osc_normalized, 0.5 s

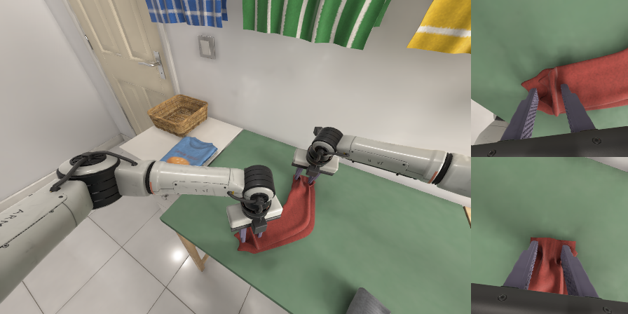R 575 -269 804, 29 -10 -95, -35 -94 0, 41. L 356 -46 802, 0 0 -100, 27 -96 0, 40. Base. Head 0 45. Camera 151 0 1341, 71 0 -71, 0 -100 0

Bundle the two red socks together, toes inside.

[0.002, 0.003, 0.002, -0.014, 0.004, 0.001, 0.16, -0.020, 0.081, 0.000, -0.001, -0.002, 0.000, 0.17, 0.000, 0.000, 0.000, 0.000, 0.000]
